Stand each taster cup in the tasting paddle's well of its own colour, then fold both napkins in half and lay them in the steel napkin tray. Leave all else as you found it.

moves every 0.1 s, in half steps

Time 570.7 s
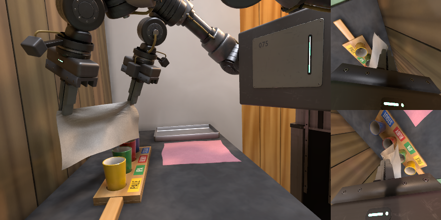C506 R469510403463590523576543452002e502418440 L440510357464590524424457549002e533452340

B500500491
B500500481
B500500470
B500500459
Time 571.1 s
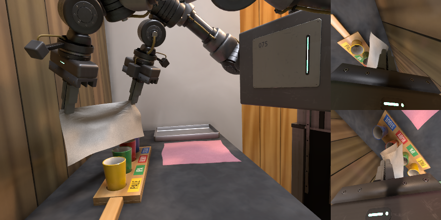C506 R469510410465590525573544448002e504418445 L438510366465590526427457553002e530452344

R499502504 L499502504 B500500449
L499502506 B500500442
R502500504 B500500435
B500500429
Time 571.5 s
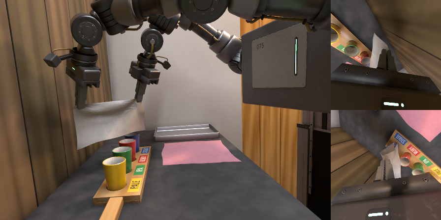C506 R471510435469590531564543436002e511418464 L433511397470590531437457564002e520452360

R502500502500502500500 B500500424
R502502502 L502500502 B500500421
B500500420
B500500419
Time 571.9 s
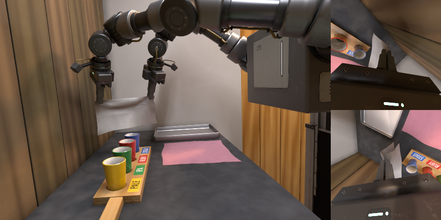C506 R482510468478590537547543423002e527418486 L435511440478590537453457577002e511452383

B500500420
B500500424
B500500430
B500500434
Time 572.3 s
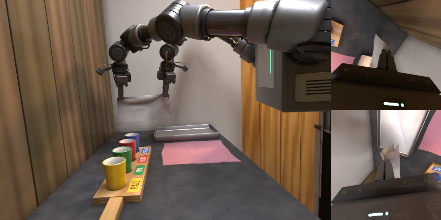C506 R496510494486590541530543415002e547418505 L445510476486590540470457585002e508452408

B500500443
B500500450
R498502497 L498502497 B500500459
B500500469
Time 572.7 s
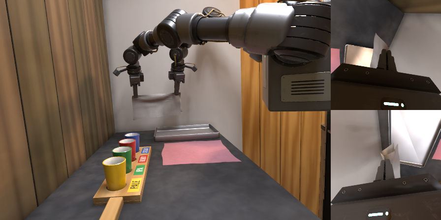C506 R512510513492590543515543411002e562418514 L458510503493590542484457589002e509452424

B500500480
L498502494 B500500490
R498500497 B495500490
B484500476
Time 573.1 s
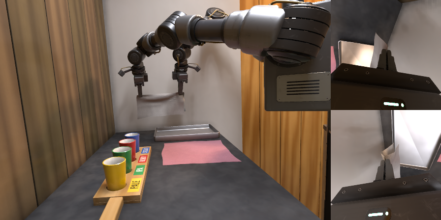C506 R518511518495590543510543410002e567418516 L464511512496590543490457590002e510452428

R504500499 B473501460
L513494502 B468502452
B470501456
B480501473
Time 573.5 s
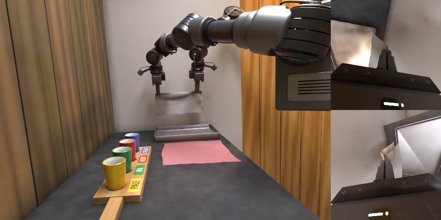C506 R545510524500590543498543410002e592418515 L491510524500590543502457590002e524452436

hold
R481508497 L480510495
L487510499501500499500
hold
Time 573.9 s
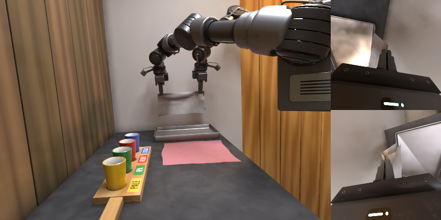C506 R546511523502590543497543410002e595419514 L492511524502590543502457590002e525452436

hold
hold
R499502499500498500500 L499502499
hold
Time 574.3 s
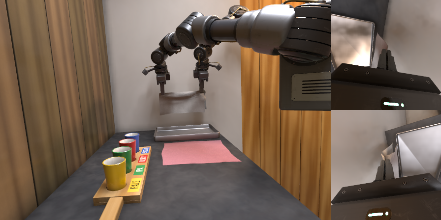C506 R548510523501590543497543410002e595418514 L493510525501590543503456590002e525451436

hold
R503500500
hold
R501502499
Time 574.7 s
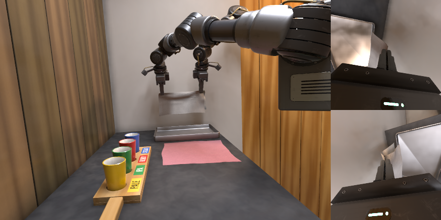C506 R547510523501590543498543410002e595418514 L493510525501590543503457590002e525451436

hold
hold
hold
hold
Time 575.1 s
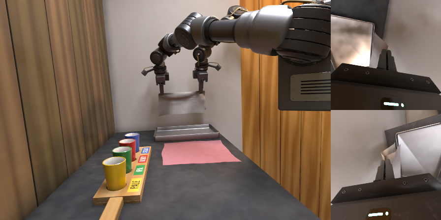C506 R547511523501590543498543410002e595419514 L493511525501590543503457590002e525451436

hold
hold
hold
hold
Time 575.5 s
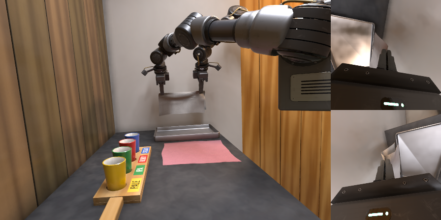C506 R547510523501590543498543410002e595419514 L493510525501590543503457590002e525451436

hold
hold
hold
hold
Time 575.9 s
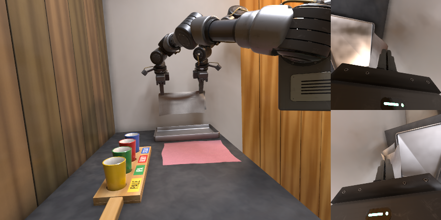C506 R547510523501590543498543410002e595419514 L493510525501590543503457590002e525451436

hold
R499528501500498500500 L499530499500498500500
R500558503 L500558497
R499582501500498500500 L498580496500498500500
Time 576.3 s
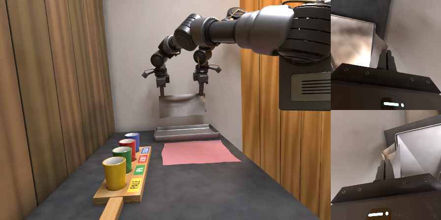C506 R547515523501590543499543410002e593422516 L493516525501590543502457590002e523453435

R497586497500496500500 L494586492500496500500
R498582487 L496584483
R499574475 L500574473
R500566462 L500566462
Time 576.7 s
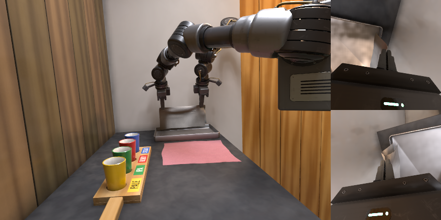C506 R547532521500590543500543410002e586432517 L492532522500590543500457590002e517460432

R501562452e461536478 L499560453
R500556446e460532469 L500556446
R500554443e460534466 L500554443
R500552443e462536468 L500552443
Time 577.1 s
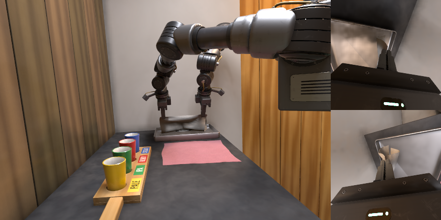C506 R547543511500590544500544410002e578440512 L492543512500590544501456590002e506462422

R500554443e462538465 L500554443
R500552446 L499552445
R499548448 L499548448
R501544452 L499544450
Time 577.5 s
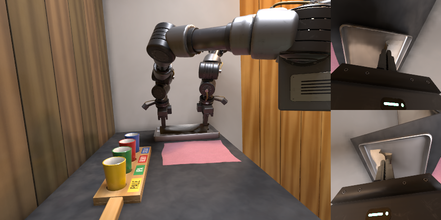C506 R546553500500590544500544410002e570448504 L492553500500590544501456590002e498465413

R501538457 L499538456e479508470
R501534460 L500534462
R501530466 L501530466
R502520477 L502520477
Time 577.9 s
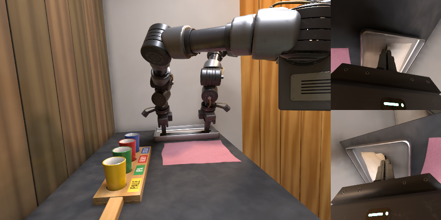C506 R547560492500590544500544410002e566454498 L492560492500590544500456590002e494468407

R500508492 L500508492
hold
hold
hold
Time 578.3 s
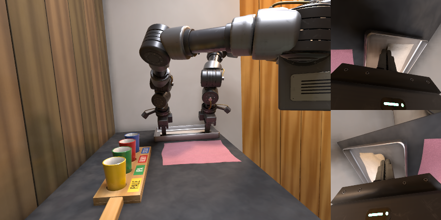C506 R546561491500590544500544410002e565455497 L492561491500590543501457590002e494468406

hold
hold
R500500500 L500500500
hold
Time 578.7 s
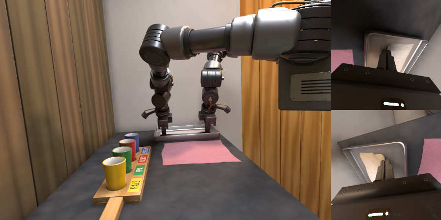C506 R546561491500590544500544410002e565455497 L492561491500590544500456590002e494468406

hold
hold
R501502499500500500518 L499502499500500500518
hold
hold
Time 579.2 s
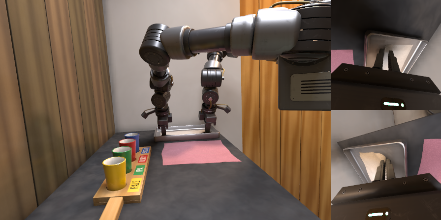C506 R547561491500590544500544410013e565455497 L492561491500590543500457590020e493468406

R500502500
hold
hold
R501488496 L501488496
R499460489 L502462489
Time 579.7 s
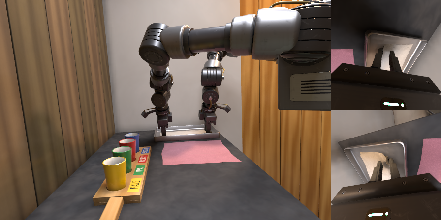C506 R547559490500590544500544410020e565454497 L492559491500590543500457590020e493468406

R502432474 L502434474
R504414457e516424471 L504414460
R505422435492502500505e518422468 L503420438492502500504
R510444409477502498500e519442485 L507442415479502500500
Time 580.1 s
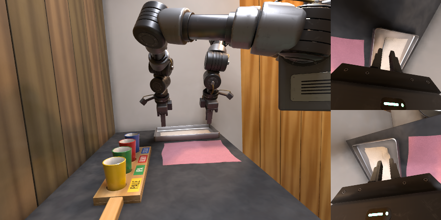C506 R547543480500592540499540408020e568441493 L492544481500591541501459591024e491456397

R513468390467502500508e514468499 L509466395467502500508
R514482383465504500500 L512482386462502500500
R514490380465504500504 L511488381463502502504e510446474
R514490378465504500500 L511490378465502500500e510450474
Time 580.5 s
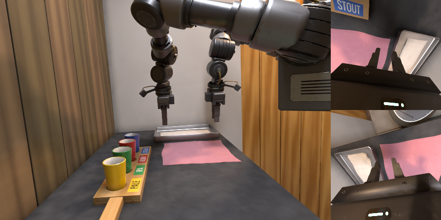C506 R550539456500599517498517402032e570438492 L495539458499598518503482598032e492444391

R513490388467502500503 L510490388467502500500
R511492402473502500500 L510492403470502500500
R510496433480502501500 L505496432479502500500e501488487
R504500469 L503500467e498500493
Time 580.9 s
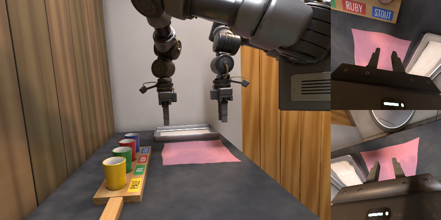C506 R552537439499600501496501400035e568440491 L496537441500600501504499600032e493438386

R501502493496500499500 L500504492496500499503
R500502500 L500504500
hold
hold
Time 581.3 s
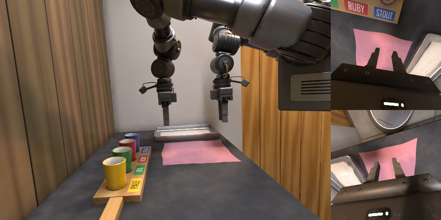C506 R552537439500600500496500400035e568440491 L496537441500600500504500600035e493438386

R500502500
hold
hold
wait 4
L503502500
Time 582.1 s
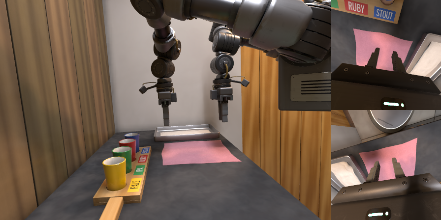C506 R552537439500600500496500400035e568440491 L496537441500600500504500600035e493438386

hold
hold
hold
R497532497 L499532499
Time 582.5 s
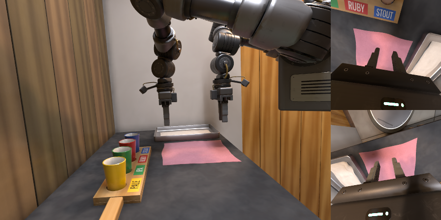C506 R552538439500600500496500400035e568440491 L496538441500600500504500600035e493438386

R494562497 L497562497
R490588496 L496590496e480568517
R486596498 L494596497e476580511
R491590498 L499590499e481574509
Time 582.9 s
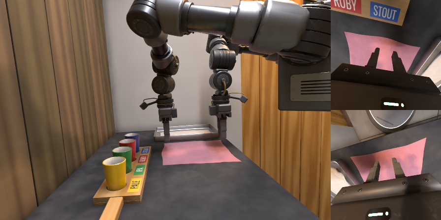C506 R550553438501600500496500400035e563452489 L496553440500600500504500600035e489450388

R497574497 L499574499
R501550499 L500550500
R501532501 L501532501
R499518501 L503518500
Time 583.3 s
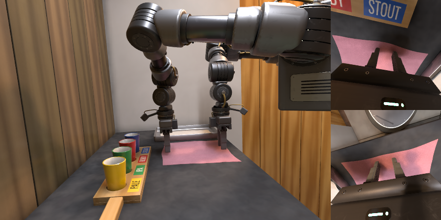C506 R550564438500600500496500400035e561461488 L496564440500600500504500600035e488459390

R500512500 L501512499
R501510499 L500510500
R501510499 L500510500
hold
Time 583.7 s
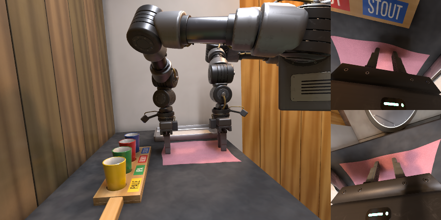C506 R550566438500600500496500400035e561463487 L496565440500600500504500600035e487461391

R500506500 L500508500500500500497
L500508500500500500496
L500508500500500500509
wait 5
R500508500500500500492 L500506500500500500492
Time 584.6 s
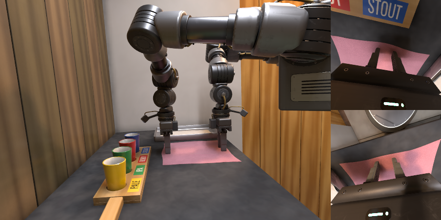C506 R550566438500600500496500400035e561463487 L496565440500600500504500600034e487461391

hold
hold
L500506500500500500492
R500508500500500500492
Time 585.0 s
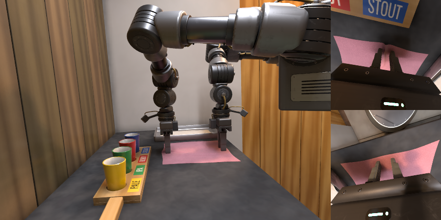C506 R550566438500600500496500400023e561463487 L496565440499600500504500600022e487461391

L500508500500500500492
R500508500500500500492
L500506500500500497494
R500508500500500500494
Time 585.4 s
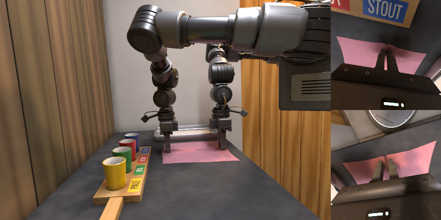C506 R550566438500600500496500400010e561463487 L496565440500600500504500600008e487461391

L500508500500500500497
R501508501500500500496
L499506501500500500497
R500508503500500500497
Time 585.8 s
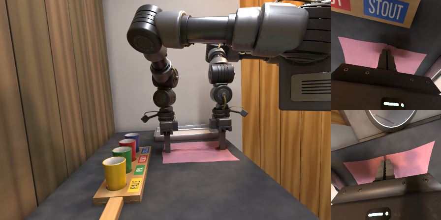C506 R550566438500600500496500400002e561463487 L496565440500600500504500600002e487461391

hold
hold
hold
R500478503 L500478503
R500450503e510450504 L500448503
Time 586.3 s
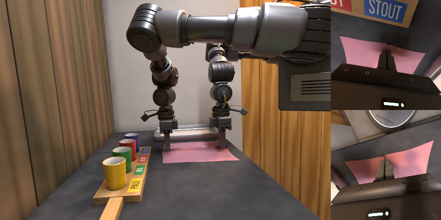C506 R550563438500600500496500400002e561462487 L495563440500600500504500600002e487460390

R500424500 L500422500
R504414498 L501412499
R503408500 L501410499
R501410501 L501412501e518434484
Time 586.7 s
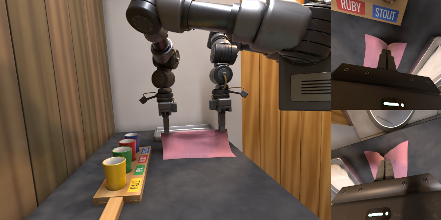C506 R550545438499600500496500400002e565448489 L496545440500600500504500600002e489448386

R499412507 L500412508e522432490
R499416516 L499414516500500500500
R499426537504500498500 L499426537503500500500
R498442558508500500500 L498440558508500500500
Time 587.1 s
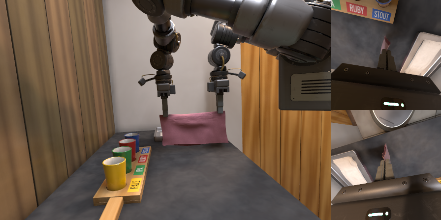C506 R550528443500600502496502400002e571435493 L495528445500600502504498600002e493437385

R497466578513498498500 L495464577514498499500
R496484591514498499500 L496484588516498501500
R494496592516500501500e527478527 L496498591516500501500
R497502592516500501500 L496500591516500501500
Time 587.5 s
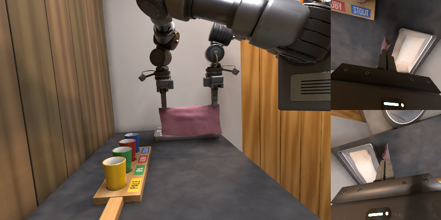C506 R549525461500599512497512401002e577429499 L495524463500599512503488599002e496436393

R497502592517500499500 L497502589517498499500
R496502591515498498500 L497502589516498501500
R494502592514498499500 L496502591516500501500
R495502595516500501500e521490525 L496502591516500501500e522516553
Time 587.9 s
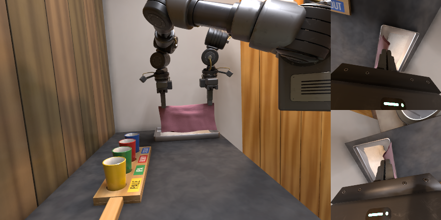C506 R548525479500598522498522402002e581428505 L494524481500597522502478597002e499441403

R497502595516500501500e523476510 L497502592516498501500e525518553
R497502592516498501500e520476505 L497502589516498501500e525522553
R496500591516498501500e519486512 L496502588516498501500e527528554
R496502591516500501500e515496519 L494502589516500501500e531530555
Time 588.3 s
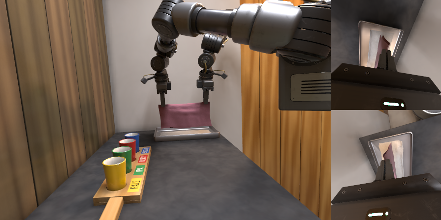C506 R547524498500595532499532405002e585424508 L493524499500595532501468595002e505445415

R494502592516500501500 L496504591516500501500e535530556
R497502592514498499500 L496502591516498501500
R497502587514498499500 L497502587514498499500
R498500577514500499500 L496502575514500499500
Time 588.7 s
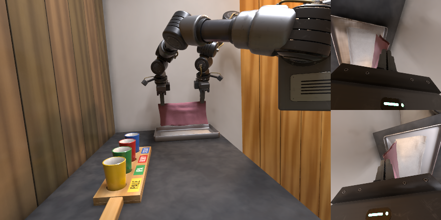C506 R546525517500591541499541409002e588425513 L492524517500591541501459591002e513453427

R498500547 L499502545
hold
hold
L500500497
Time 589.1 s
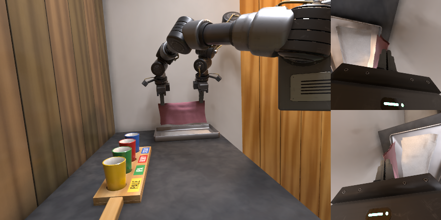C506 R546524520501590543499543410002e588426514 L492524521500590543501457590002e517456431

R501502499
hold
hold
hold
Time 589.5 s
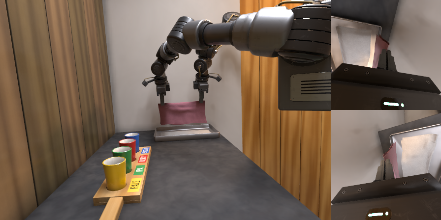C506 R546525521500590543499543410002e588426514 L492524521500590543501457590002e517456431

hold
hold
hold
hold
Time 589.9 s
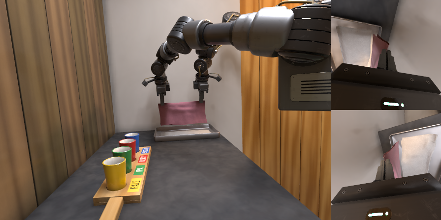C506 R546524521500590543499543410002e588426514 L492524521500590543501457590002e517456431

hold
hold
hold
hold
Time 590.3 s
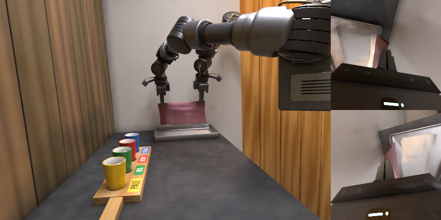C506 R546524520500590543499543410002e588426514 L492524521500590543501457590002e517456431

hold
hold
hold
hold
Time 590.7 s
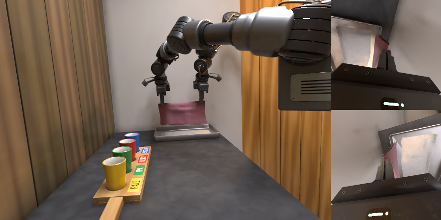C506 R546524521500590543499543410002e588426514 L492524521500590543501457590002e517456431

R501522490 L500522492
R502544480 L501544482
R500560470 L500560470
R498562463 L498562463
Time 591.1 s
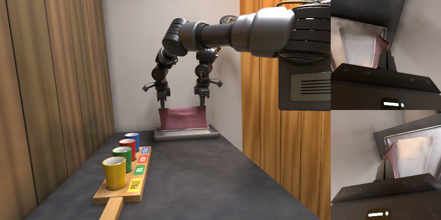C506 R546533516501590543499543410002e585430513 L492533517500590543501457590002e512458428

R499558456 L499558456
R502554450 L500554449
R502550448e463530466 L502550448
R500550446 L500550446
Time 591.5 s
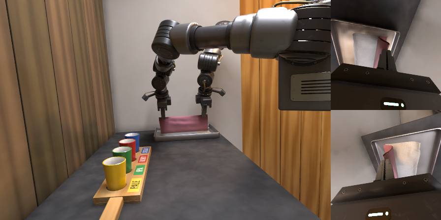C506 R547543506500590543499543410002e577438508 L492543507500590544501456590002e503462418

R499550448 L500550446
R499550448 L499550448
R500548449 L500548449
R501544452 L501544452e474512460
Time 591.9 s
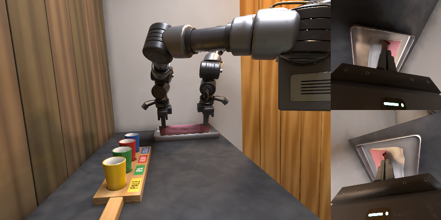C506 R546553496501590544499544410002e570446501 L492553496500590544501456590002e496466409

R499538456 L499538456
R501534460 L500536462
R501532463 L500532465
R500530467 L500530467
